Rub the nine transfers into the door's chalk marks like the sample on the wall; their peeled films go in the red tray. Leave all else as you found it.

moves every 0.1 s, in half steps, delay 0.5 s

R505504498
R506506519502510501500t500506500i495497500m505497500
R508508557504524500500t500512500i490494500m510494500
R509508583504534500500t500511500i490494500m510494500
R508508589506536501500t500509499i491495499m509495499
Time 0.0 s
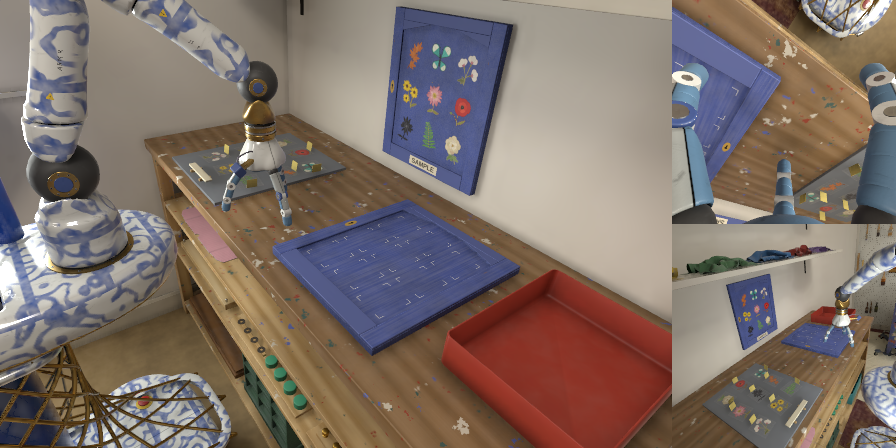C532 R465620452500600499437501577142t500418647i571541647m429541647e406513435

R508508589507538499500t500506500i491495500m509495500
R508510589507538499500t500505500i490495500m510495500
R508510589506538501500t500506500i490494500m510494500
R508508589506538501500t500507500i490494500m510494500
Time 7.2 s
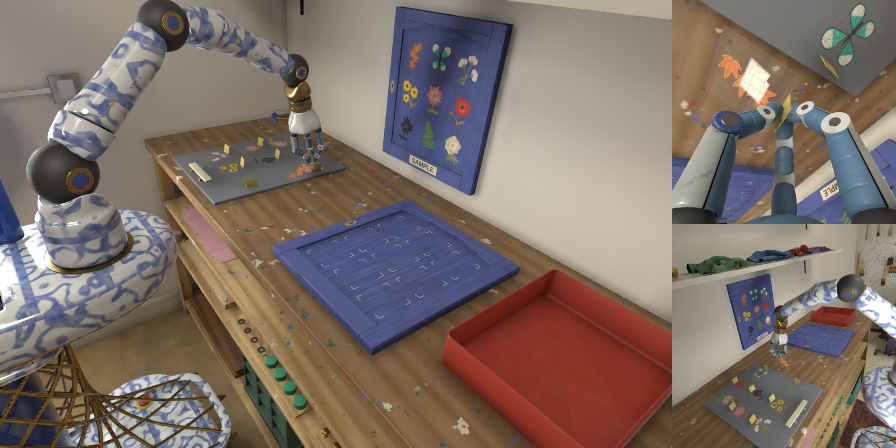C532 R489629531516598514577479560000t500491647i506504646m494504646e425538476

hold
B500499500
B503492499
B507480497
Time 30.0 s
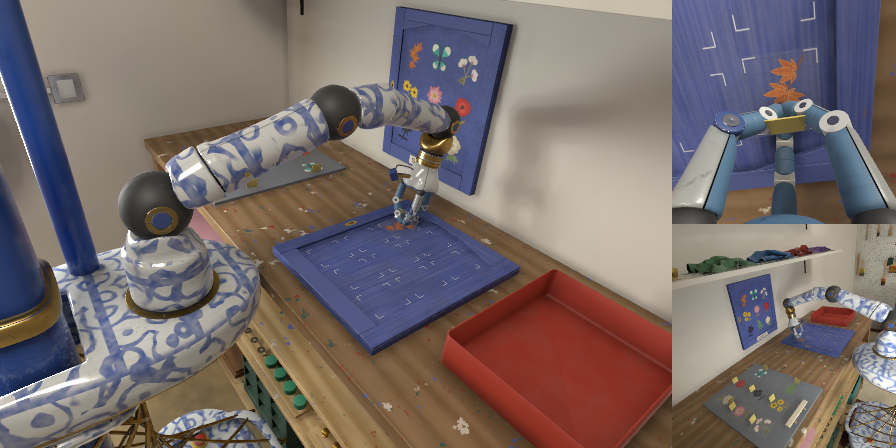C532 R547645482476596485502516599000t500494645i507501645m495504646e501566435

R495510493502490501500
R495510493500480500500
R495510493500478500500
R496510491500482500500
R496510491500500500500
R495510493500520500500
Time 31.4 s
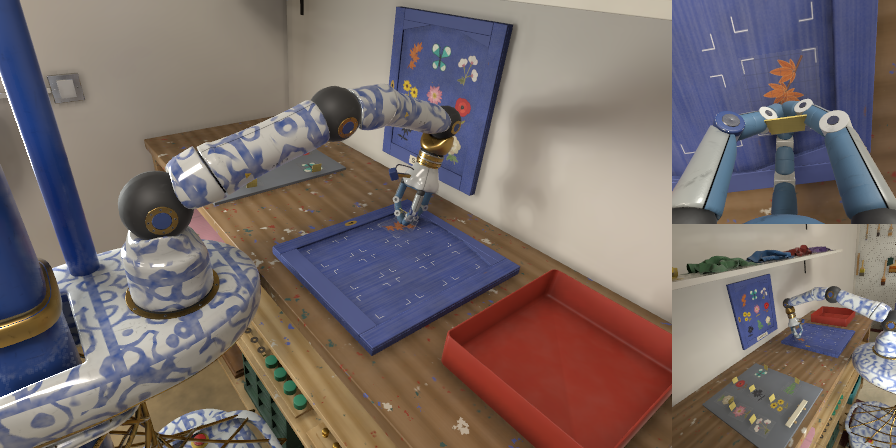C532 R547645482475596488511515598000t500494645i507501646m495505646e501566434

R495510493
hold
hold
R495506493
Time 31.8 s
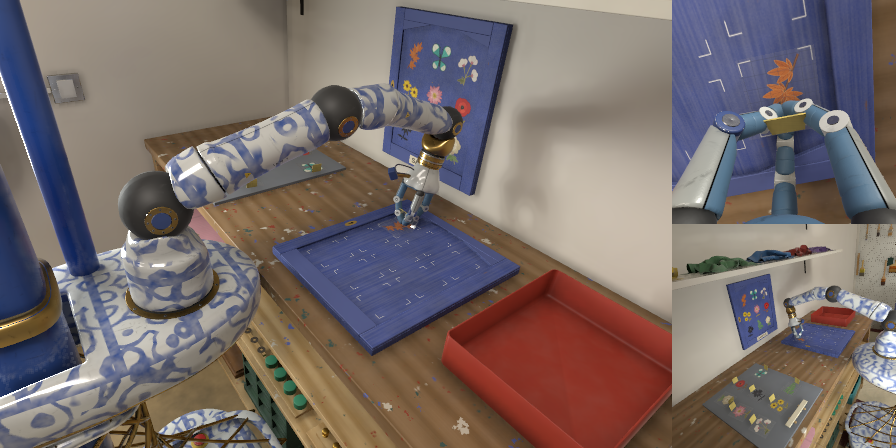C532 R547645482475596486506516599000t500494645i507501645m495504646e501567434

R493500492
R493496492
R493492492501500498500
R493488492503500495500m525484479
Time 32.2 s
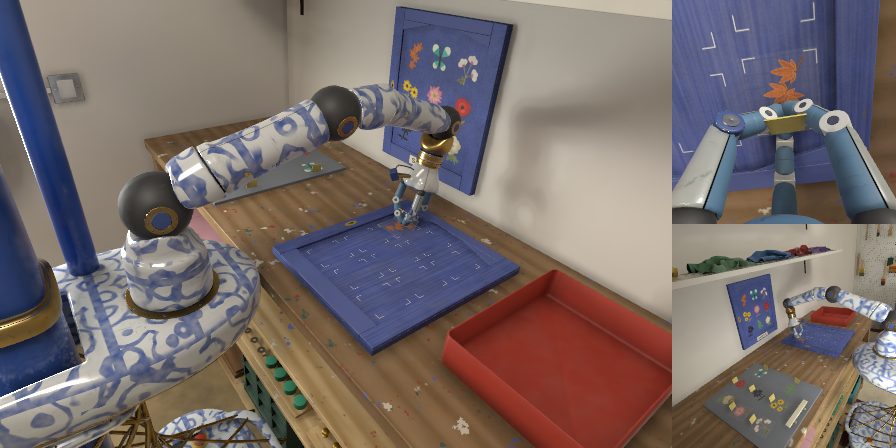C532 R547645482476596486502515599000t500494645i507501645m495504646e501567435

R491484491506500489500
R489480492510500482500
R487480491513500475500
R485480490515500472500
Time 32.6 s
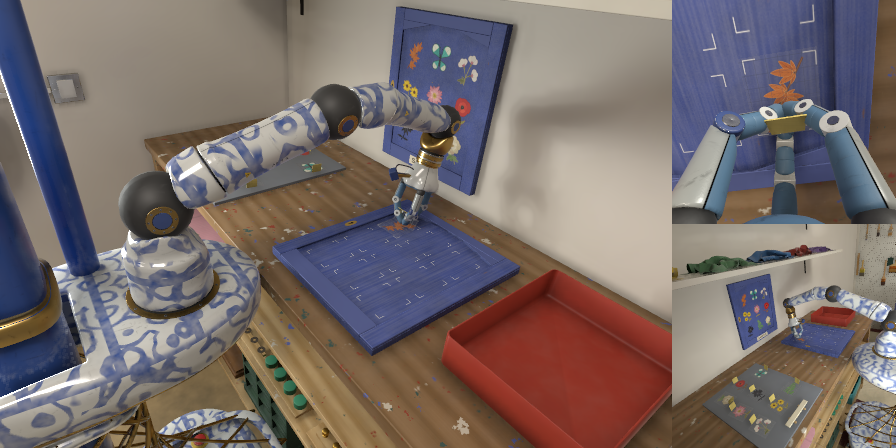C532 R547644482476596486502515599000t500494645i507501645m495505646e500565434

R485480490517500473500
R489486492511500483500
Rm525483479
R500502496
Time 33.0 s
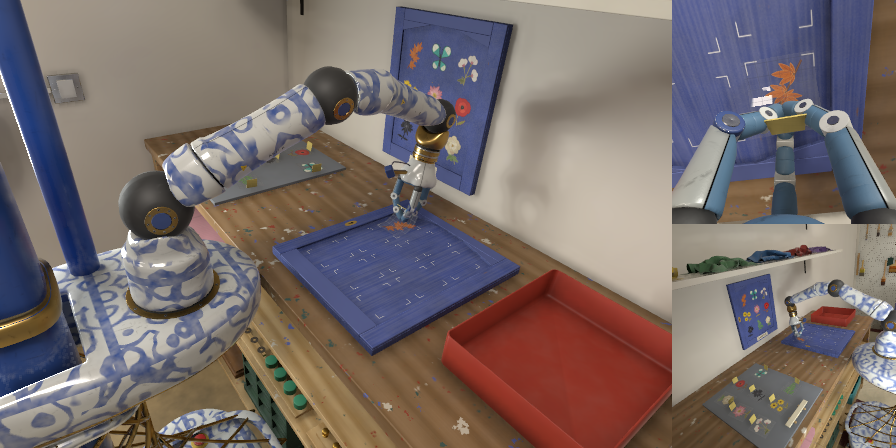C532 R546641481485598491503510599000t500494645i507501645m495505646e496551429

hold
R500502496
R504510497t500518489
R507518499
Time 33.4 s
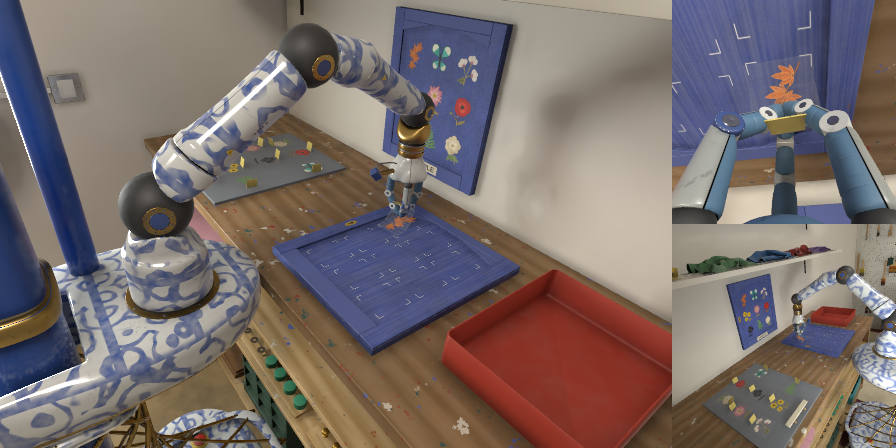C532 R544638480500600500504500600000t500494645i507501645m495504646e489540424

R508520502
R506518501
R504518497
R504518497
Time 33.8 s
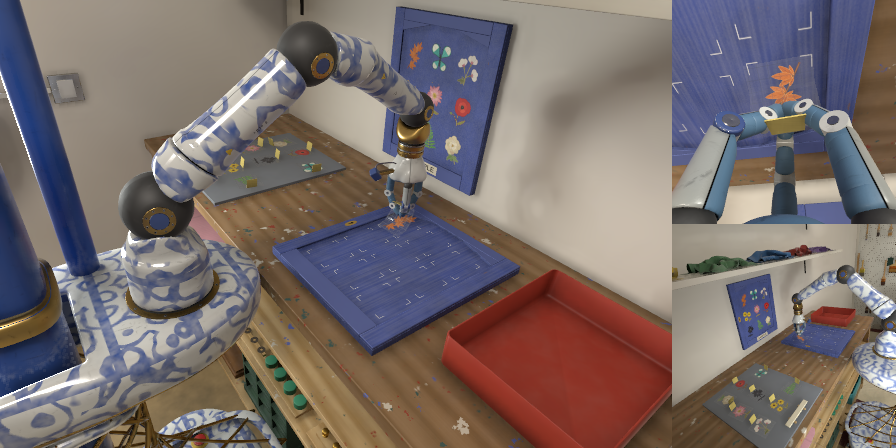C532 R544638480500600499504501600000t500494645i507501645m495504646e490541424

R502516496
R502516496
hold
hold
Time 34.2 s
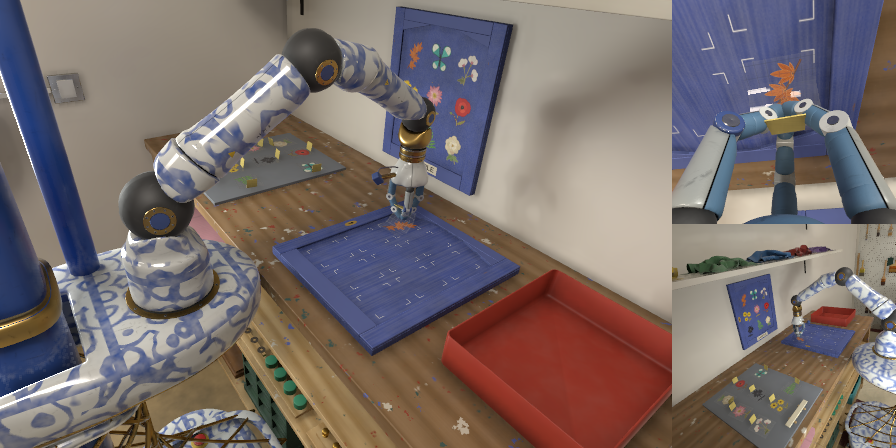C532 R546642481500600499504501600000t500494645i507501645m495504646e492544425

hold
hold
Rm525483478
R499502497501498498500
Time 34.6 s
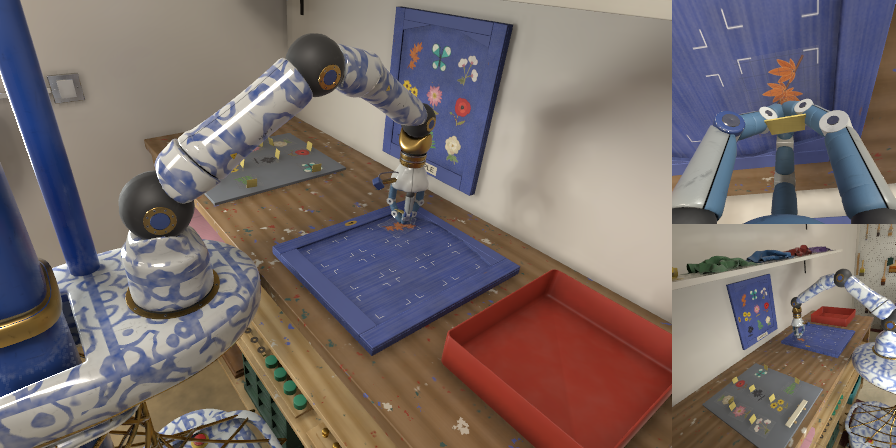C532 R546645481500600499504501600000t500494645i507501646m495504646e493545426

R499502497501496498500
R501502498496496507500
R504502500488498521500
R506504501483500532500i473489480
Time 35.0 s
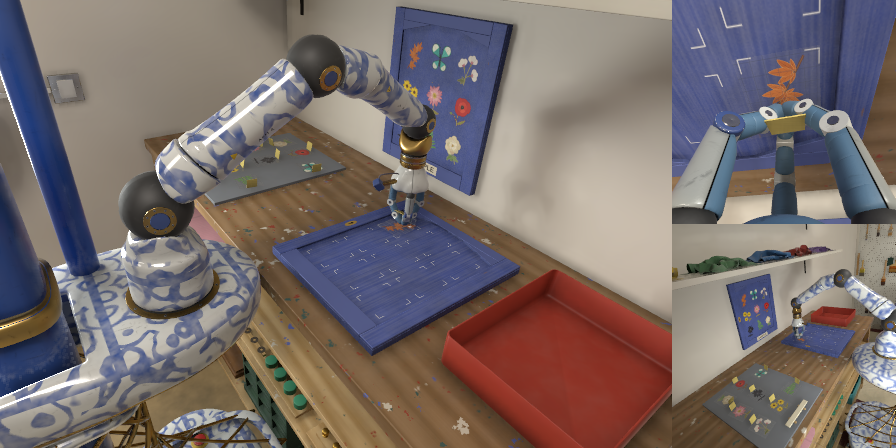C532 R546645481500600499504501600000t500494645i507501646m495504646e493545426

R505506498481500535500
R499508493485500528500
R495510493
R493508492
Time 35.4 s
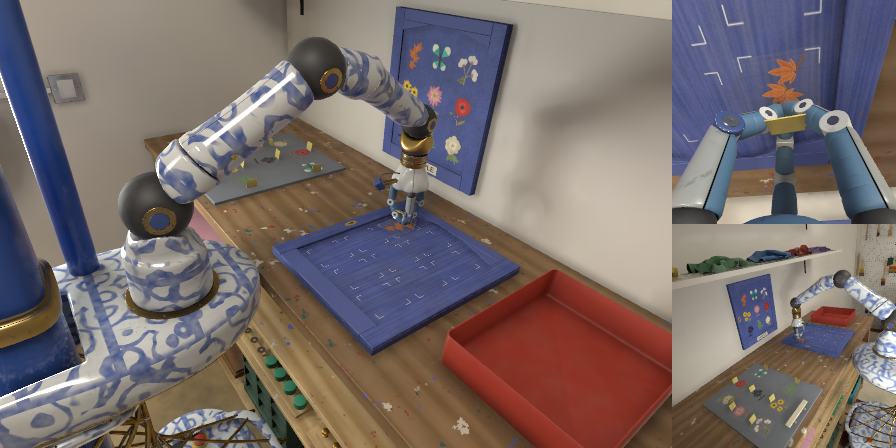C532 R547645482491599494502506600000t500494645i507501646m495504646e495549428

R495510493t500519488i474488480m525485480
hold
hold
hold
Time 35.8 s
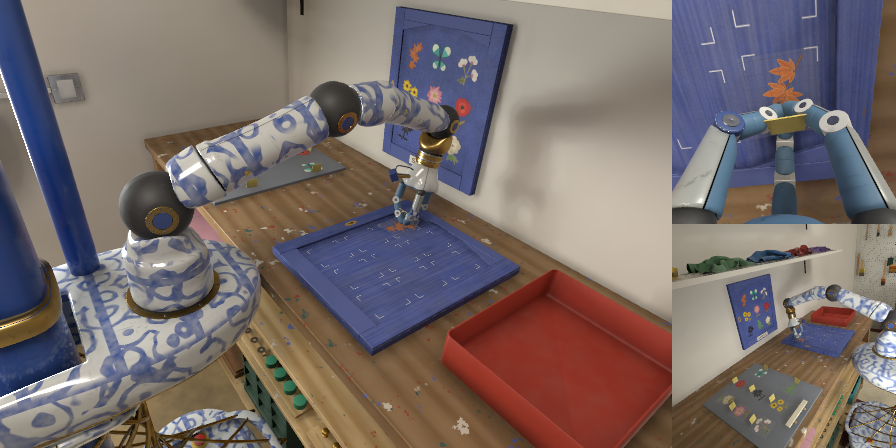C532 R547645482476596486500515599000t500494645i507501646m495504646e501566435

hold
hold
hold
hold
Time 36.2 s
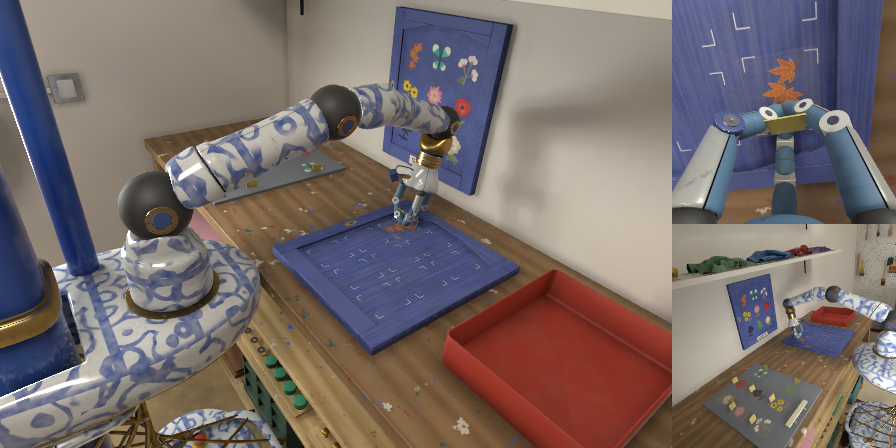C532 R547646482476596485500515599000t500494645i507501646m495504646e501566435

hold
R494510494500492500500
R495510493500478500500
R497510494500470500500
R497510494500470500500
Rm525484479
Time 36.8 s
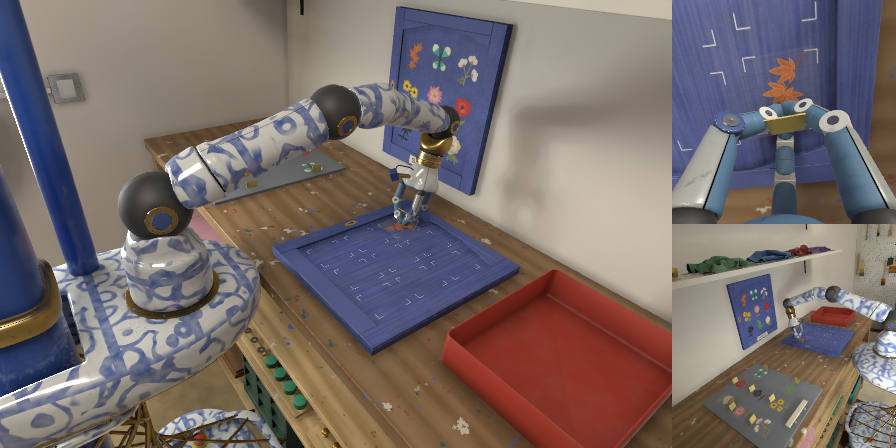C532 R547645482476596485500515599000t500494645i507500646m495504646e501566435

R495506493500508500500
R497506494500526500500
R497506494502536501500
R494506494502536501500m524484480
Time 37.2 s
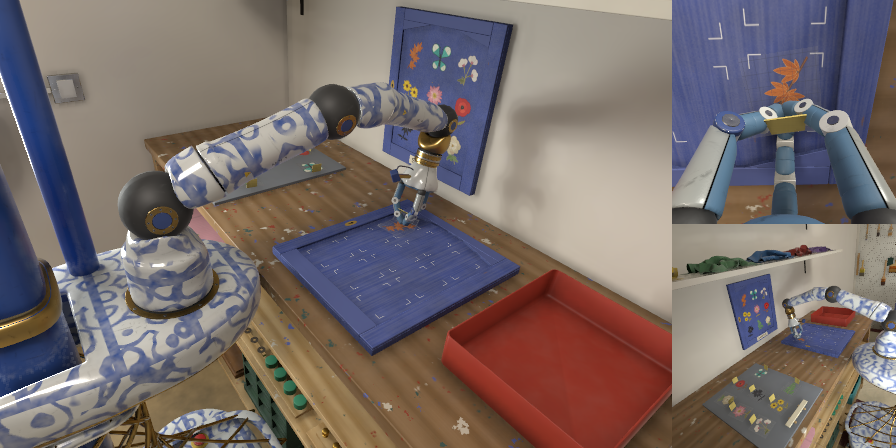C532 R547646482479596481483515597000t500494645i507501646m495505646e500567436

R494508494502534501500
R494508494500516500500i473489480
R494508494500490500500
R493508496500478500500
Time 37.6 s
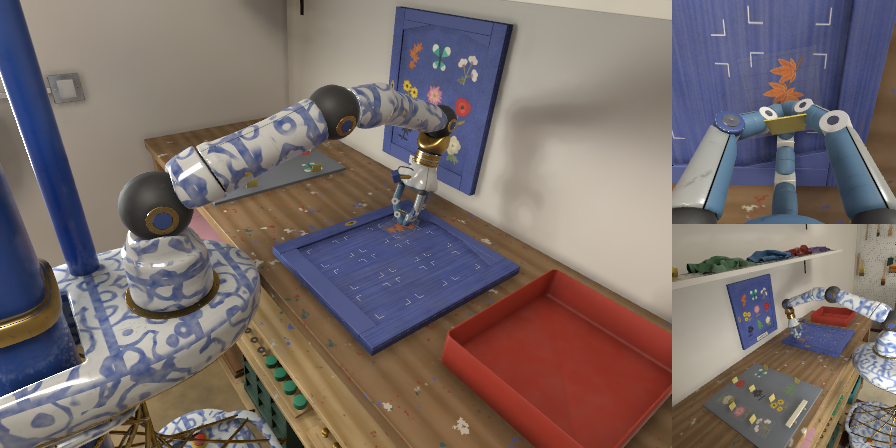C532 R547645482478596483493516599000t500494645i507500646m495505646e500567435

hold
R494508494502494501500
hold
hold
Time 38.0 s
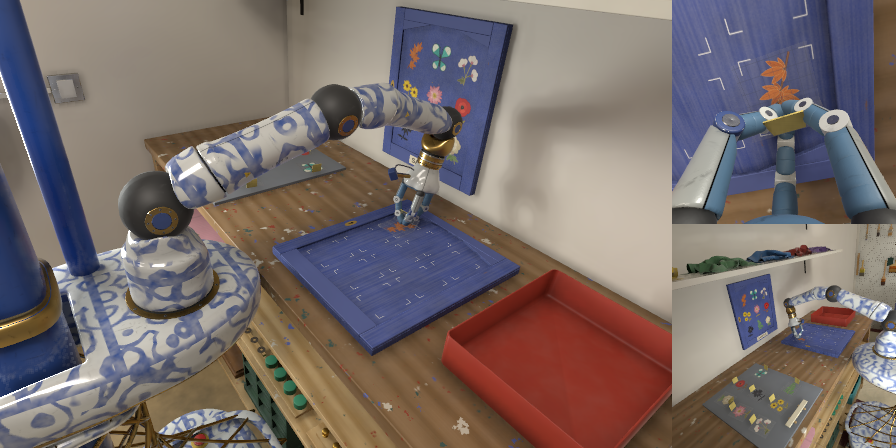C532 R547645482476596487509515598000t500494645i508500645m496505645e501566434

hold
hold
hold
R494504494
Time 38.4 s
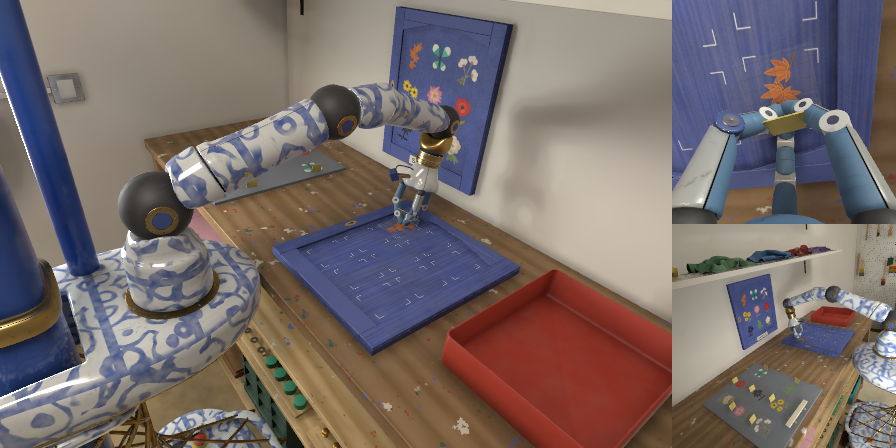C532 R547645482477596485500515599000t500494645i508500645m496505645e501566435

R494500494i473490480
R492494493
R492490493
R492486493503500495500
R492486493506500489500
R489480492511502483500m524483479
R487480491515502476500
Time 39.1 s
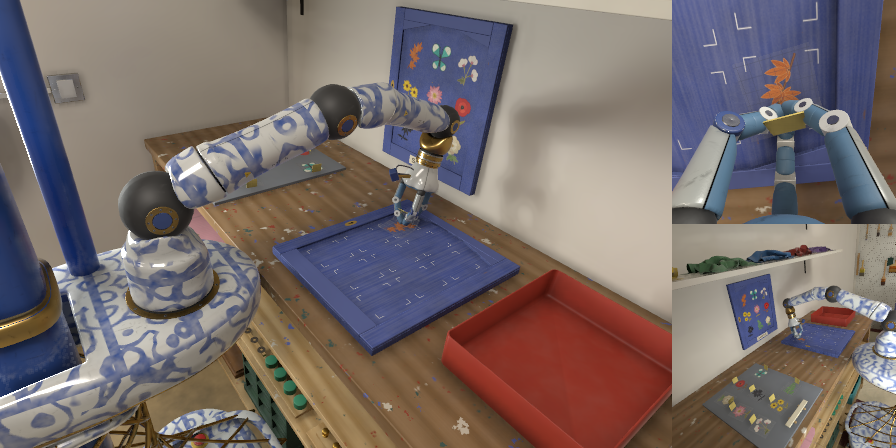C532 R547645482476596485499515599000t500494645i507500645m495505646e500565435

R485478490517500473500
R486480488517500473500
R490488490511500483500
hold
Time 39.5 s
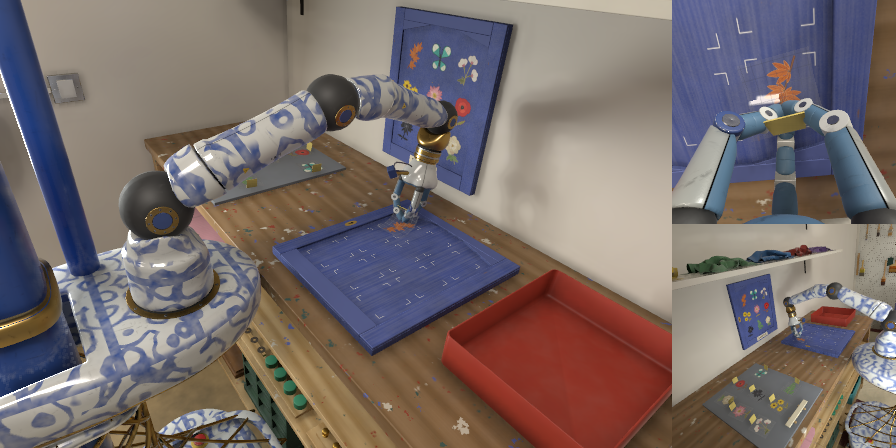C532 R546642481483598489501511599000t500494645i507500645m495505646e497556431

hold
Rt500518489
R500502496
R504508497
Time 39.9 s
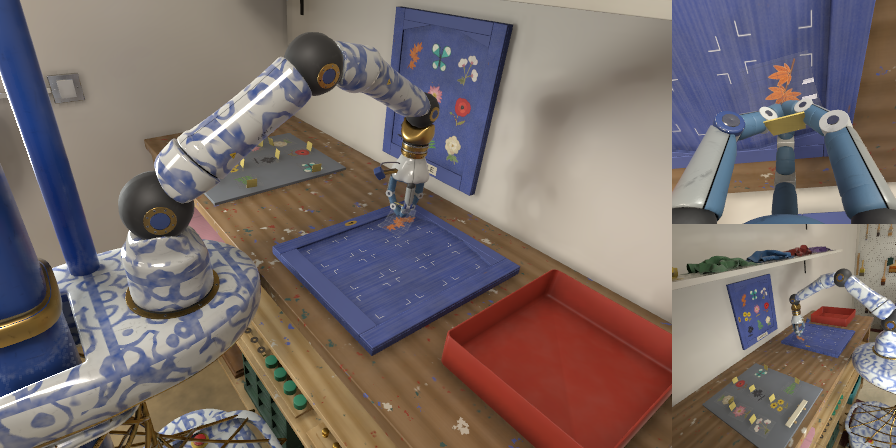C532 R544638480500600499502501600000t500494645i507500645m495505646e489540424

R507516499
R508520502500502500500i473490481
R506520501
R504520497500506500500
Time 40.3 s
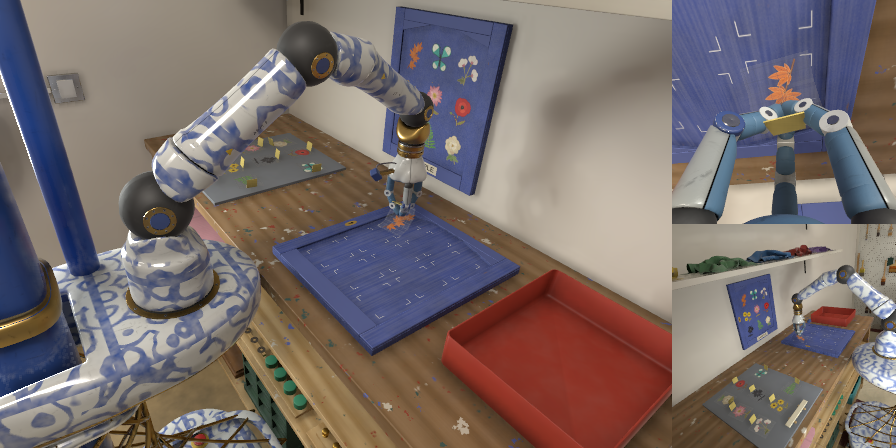C532 R544638480500600500502500600000t500494645i507500645m495505646e489540424

R504518497500510500500
R501516498500512500500
R501514498503512499500
R500510496503508499500
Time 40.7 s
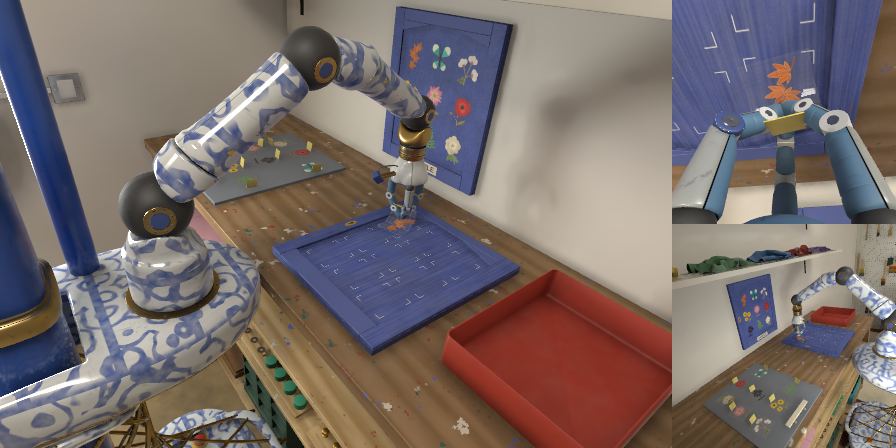C532 R545641481500600499502501600000t500494645i507500646m495505646e491543426

R500504496500504500500
hold
hold
R501502494500504500500
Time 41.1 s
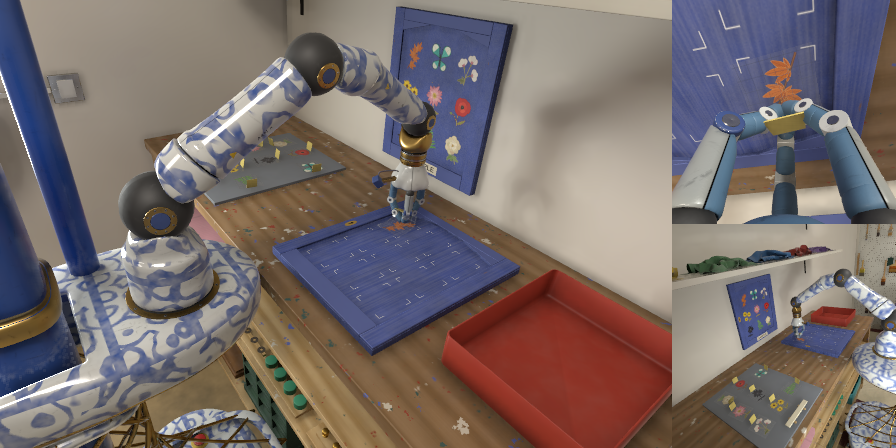C532 R546644482500600499509501600000t500494645i507500646m495505646e492545427

R502502492501510503500
R502504492497508510500
R503506495493502517500
R505508498492500523500
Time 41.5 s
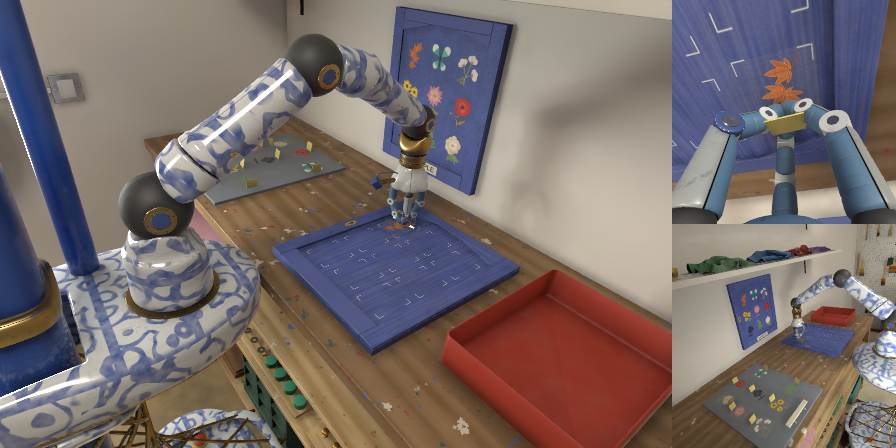C532 R546645482500600499512501599000t500494645i507500646m495505646e492545427

R505508498490500526500
R503508495490500526500
R501512494490500522500t500518488i473489480m524484480
R498508492495500513500
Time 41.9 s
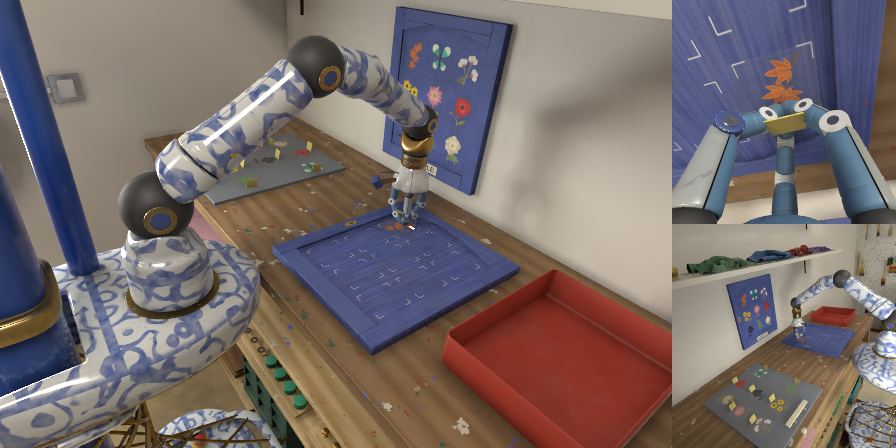C532 R547645481496600498517503599000t500494645i507500646m495505646e494549428

R495510493
hold
hold
hold
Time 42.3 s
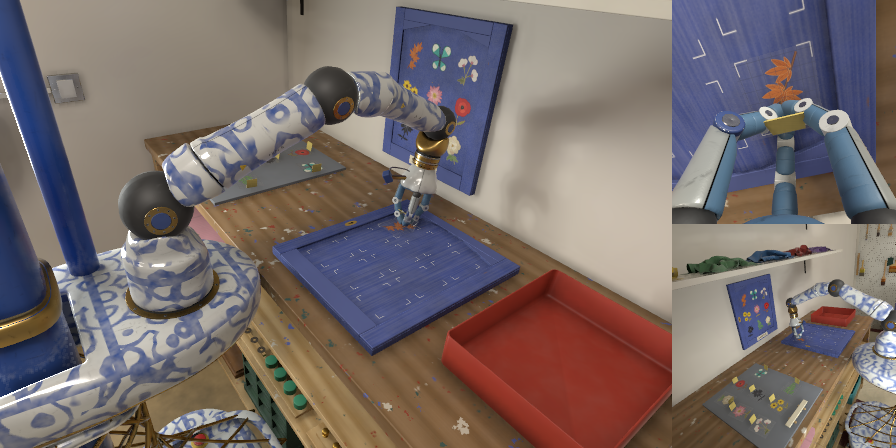C532 R547646481478597491516513598000t500494645i508500646m496505646e500563433

R497508494502500501500
R498508492509500505500
R499508490517500507500
R499510490523500508500
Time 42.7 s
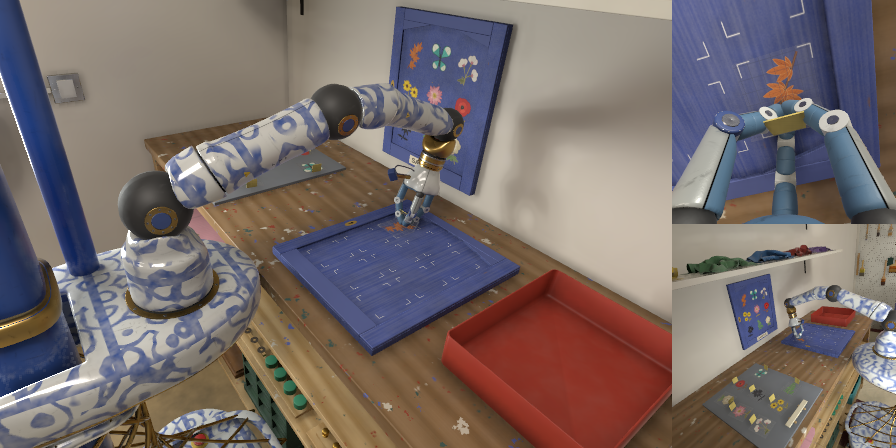C532 R547646481475596489515515598000t500494645i508500646m496505645e501566433

R499508490523500508500
R500508491522500510500t500518489
R502508492520500509500
hold
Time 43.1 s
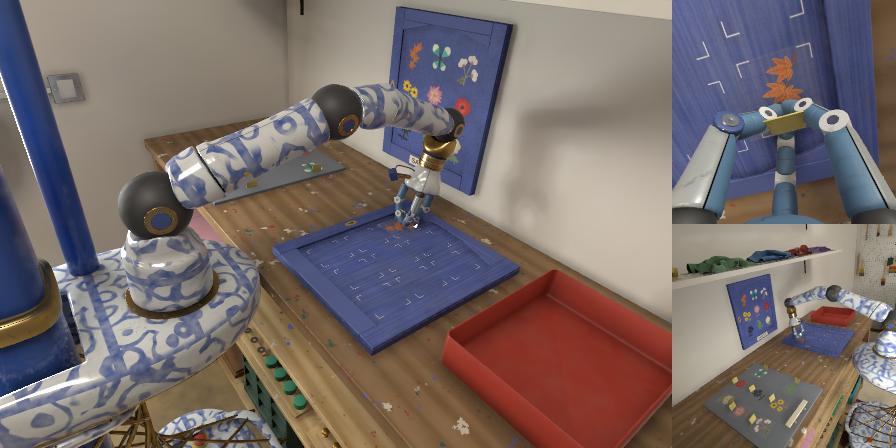C532 R548646481473596493515512598000t500494645i508500646m496505645e502565431

R498508495506500501500
hold
hold
R495510497489500494500
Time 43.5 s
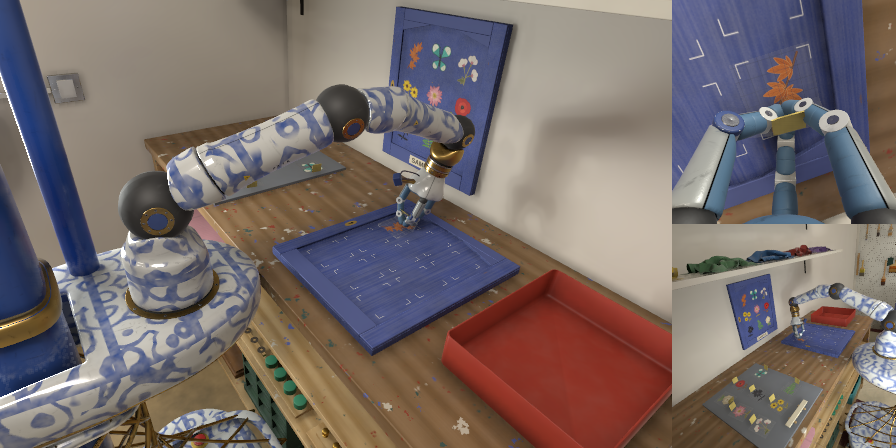C532 R548646481467594507514498599000t500494645i508500646m496505646e505565425

R494508499480500491500
R493508501474500490500
R493506501474500490500
R492502498481500492500
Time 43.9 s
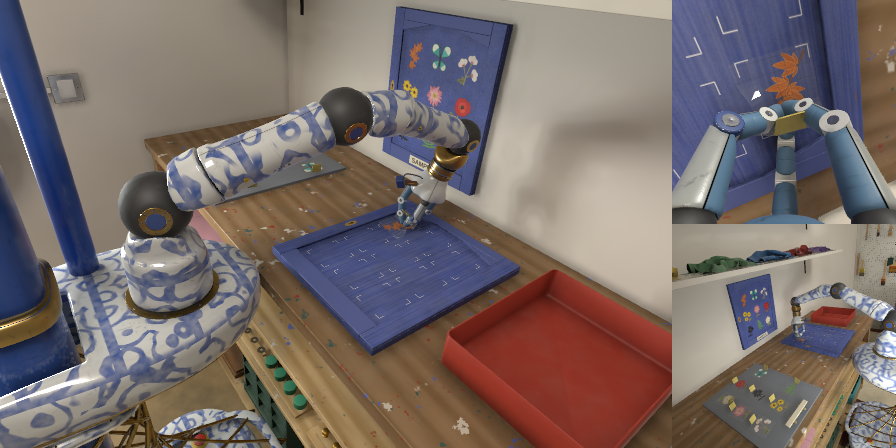C532 R548646481466593511514494599000t500494645i508500646m496505646e505565423

R493498496
R492494493496500498500
R494490494
R494486494499500493500
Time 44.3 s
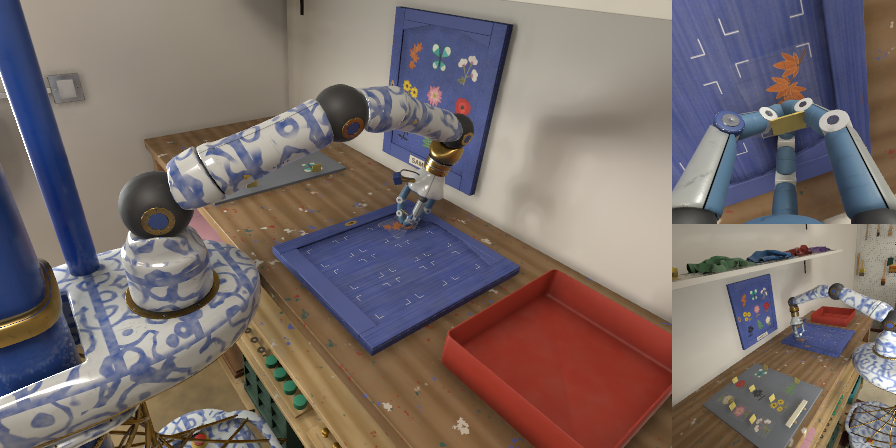C532 R548646481471596497515507599000t500494645i508500646m496505645e502565431

R492484493502500488500
R488482493506500481500
R486480492509500475500
R484478491512500470500
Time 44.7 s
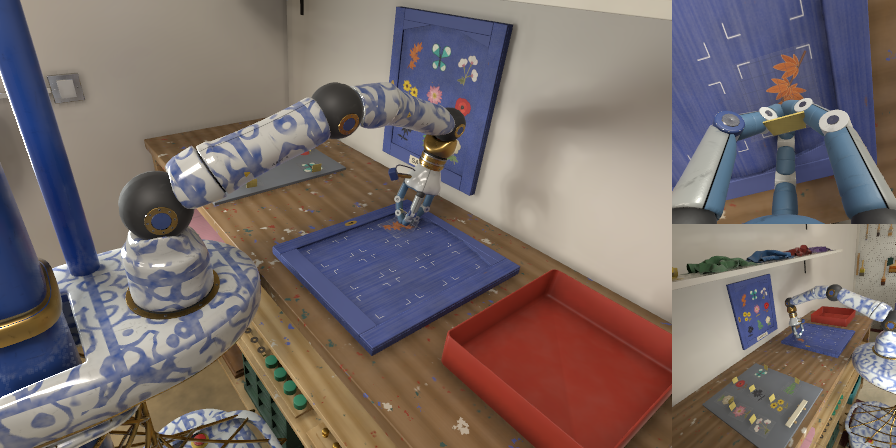C532 R547645481474596491515514598000t500494645i508500646m496505646e501564433

R485480490514500471500
R489488492508500481500
hold
hold
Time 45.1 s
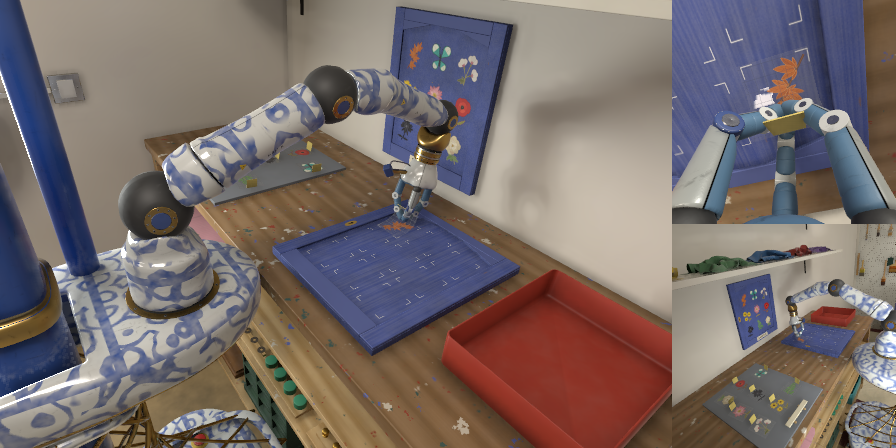C532 R546641481484598493516510598000t500494645i508500646m496505646e495551429

hold
R492492493
R487484491
R482480488
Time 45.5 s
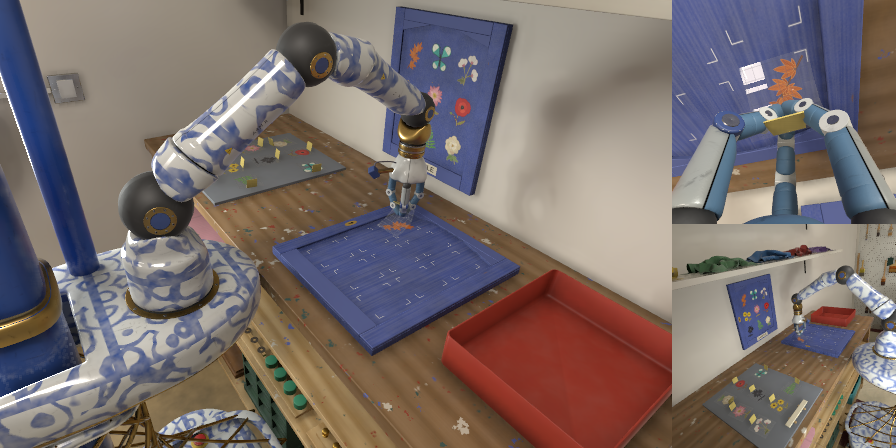C532 R544638480501600499517500599000t500494645i508500646m496505646e488540425

R482484488
R479486488
R479480488502498501500
R482456488502490501500
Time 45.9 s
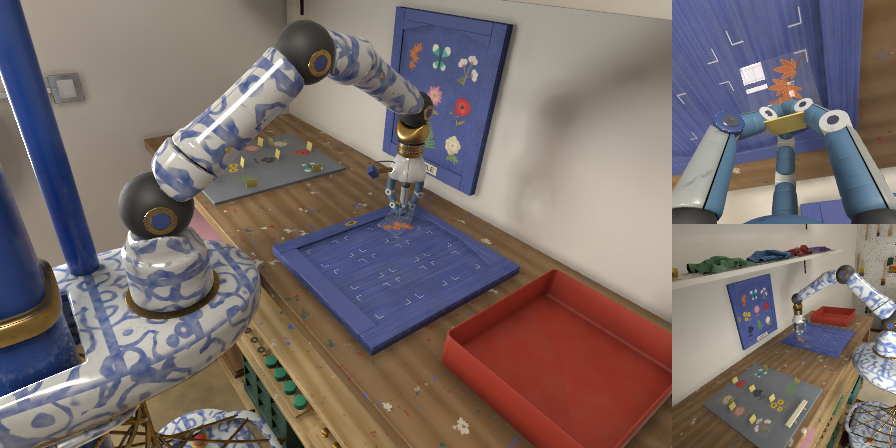C532 R543636480501600499517501599000t500494645i508500646m496505646e487538425

R487430486499480502500m523483480
R501418469499476502500
R517426448500478500500
R533454422500486500500t500519488
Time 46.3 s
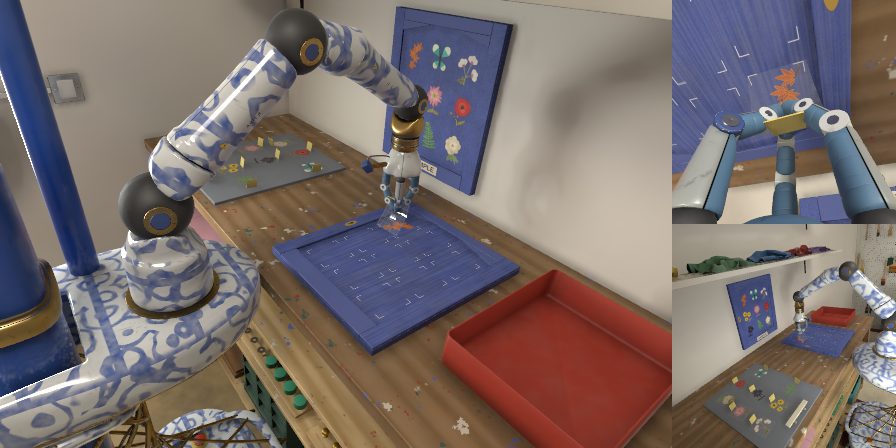C532 R539632478501600500516500599000t500494645i508500646m496505646e484534423

R541484408
R546502400
R550504397
R548504396
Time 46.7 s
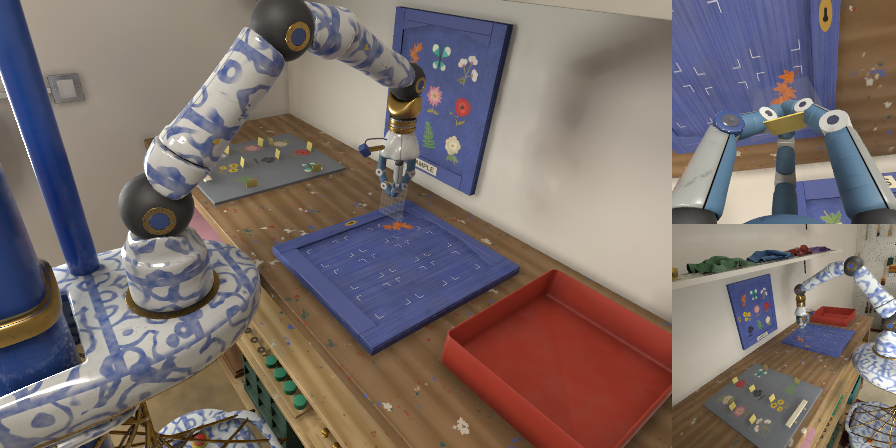C532 R538619474500600500504500600000t500494645i508500646m496505646e479528417

R547504398
R547504398
R547502398
R547502398
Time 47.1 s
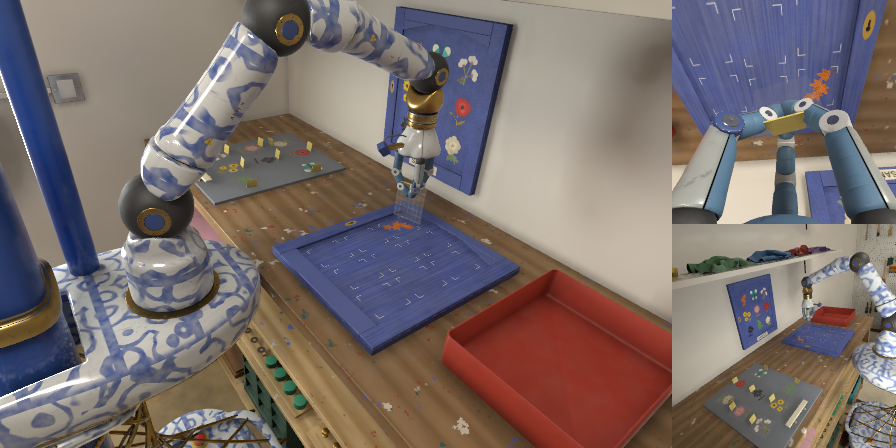C532 R548615453500600500499500600000t500494645i508500646m496505646e481527409

R546504400
R547504398501500498500
R547504398
R547504398
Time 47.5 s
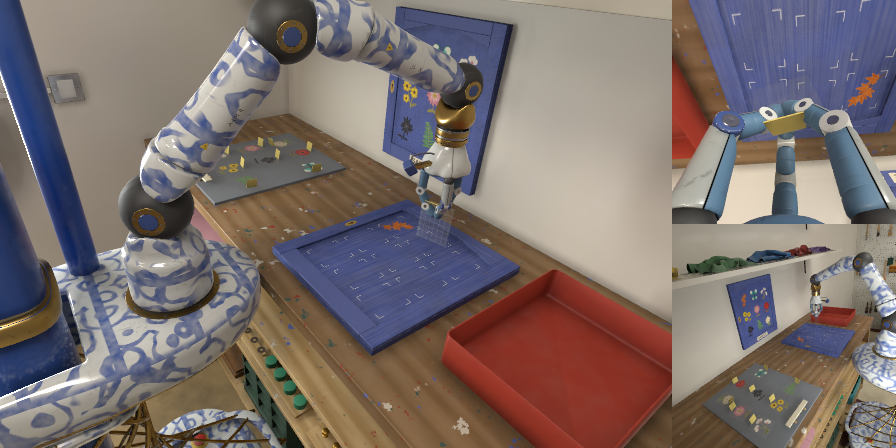C532 R556615435500600500499500600000t500494645i508500646m496505646e484529401

R545504406
R528504440
R509502475
hold
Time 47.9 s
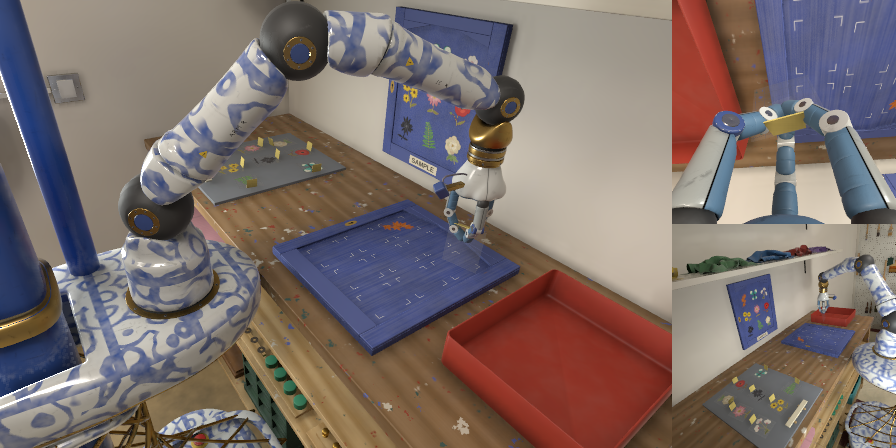C532 R566615415500600500499500600000t500494645i508500646m496505646e490534393

hold
B500499500
R501502498 B500492500
B501479501
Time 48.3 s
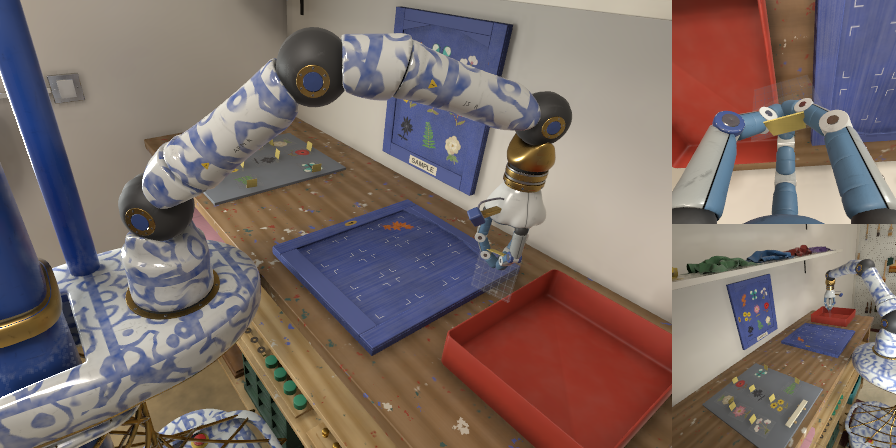C532 R573615399500600500499500600000t500494645i508500646m496505646e494539388

B502465502
B503456503
B503454503
B502458502
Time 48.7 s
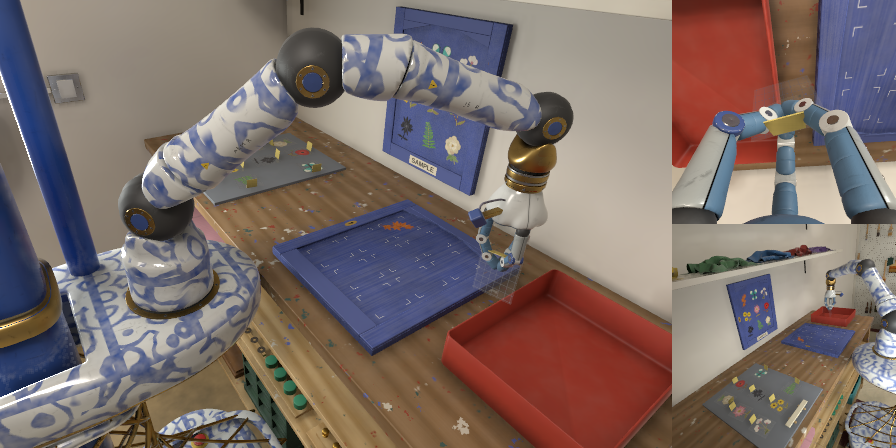C532 R573615399500600500499500600000t500494645i508500646m496505646e494538387

B501464499
R497504539496500500500m523484481 B501481501
hold
hold
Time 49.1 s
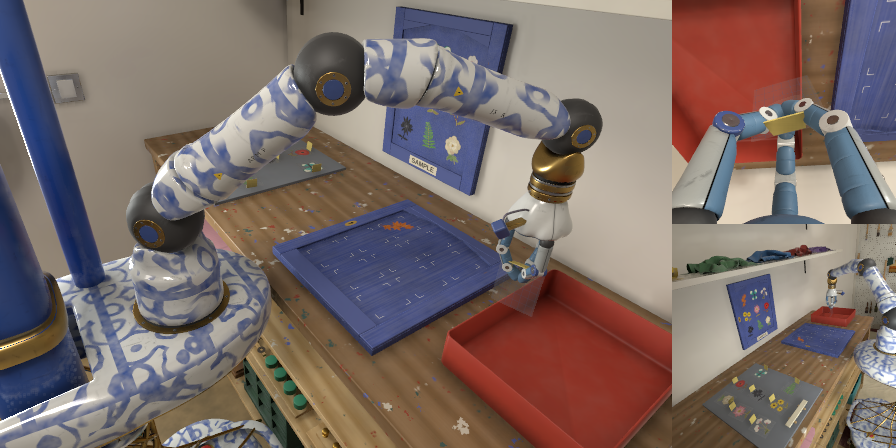C532 R582615389500600501498499600000t500494645i508500646m496505646e504538377

Ri474489481
hold
hold
hold
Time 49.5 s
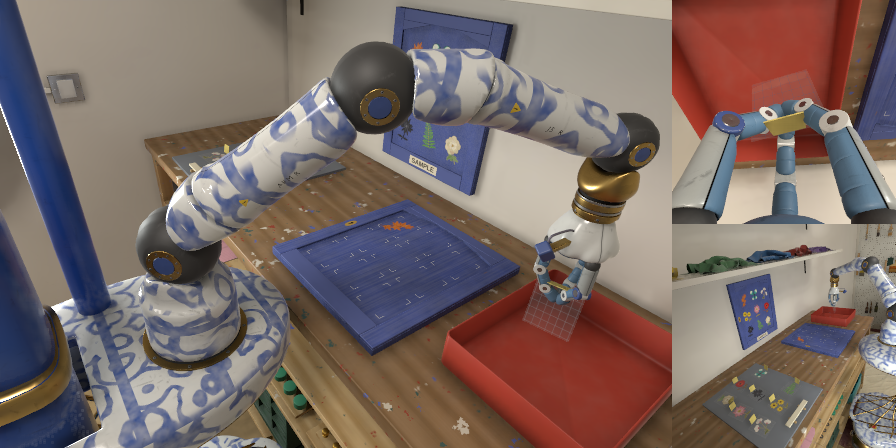C532 R590615380500600500499500600000t500494645i508500646m496505646e510538371

R500508500
R500538500
R502570501500502500500
R505584503
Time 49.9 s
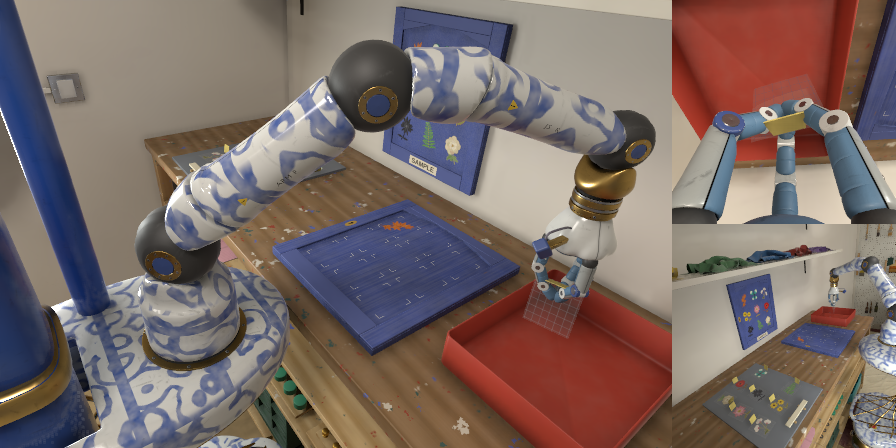C532 R589615380500600500499500600000t500494645i508500646m496505646e510538372

R507582504
R515570510
R524560515
R530550521
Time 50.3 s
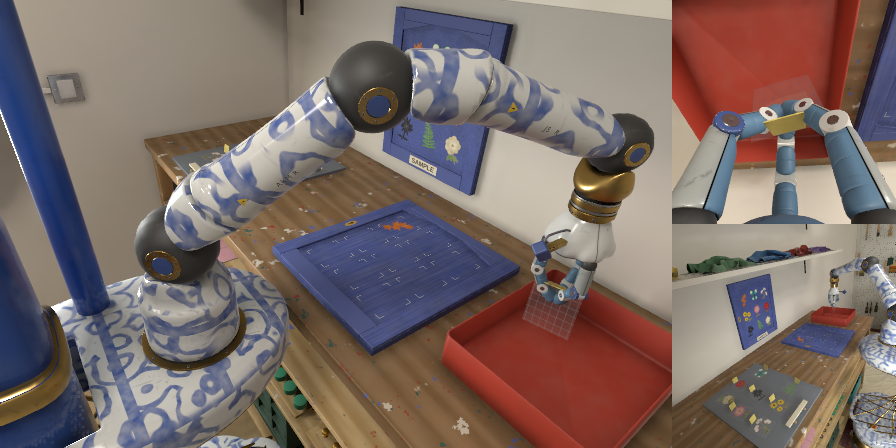C532 R589622381500600500499500600000t500494645i508500646m496505646e511540372

R530546524m522482481
R534542525m522482480
R531538522
R519528515
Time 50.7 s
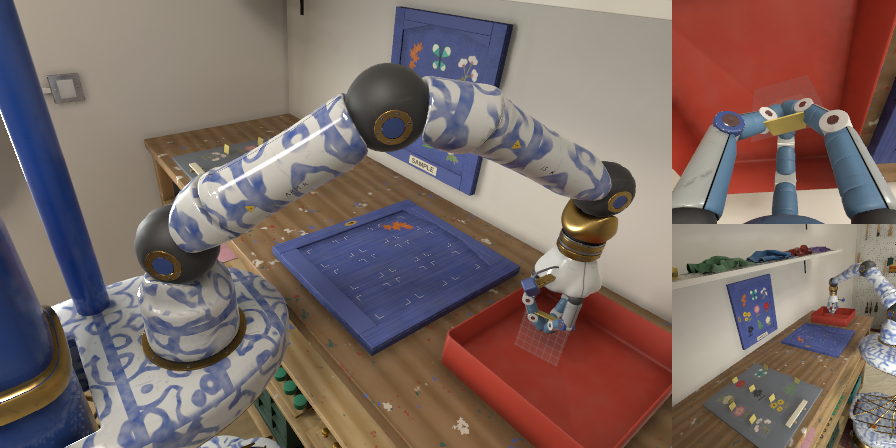C532 R592635382500600500500500600000t500494645i508500646m496505646e517547373

hold
hold
hold
hold
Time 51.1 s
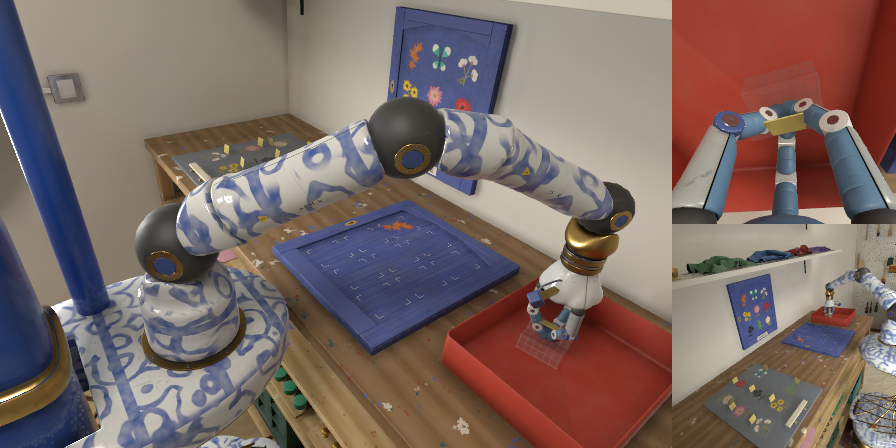C532 R599645387500600500500500600000t500494645i508500645m496506646e523558376

R500502500
R502502501m522481480
hold
R501502503
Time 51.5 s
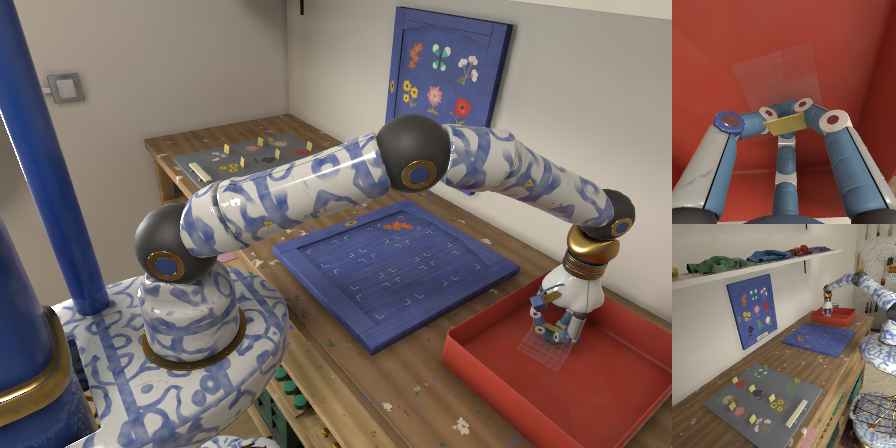C532 R600646388500600499499501600000t500494645i508500645m496506646e524559377

hold
Ri474490482m522481479
hold
Rt500510494i486494492m512490491
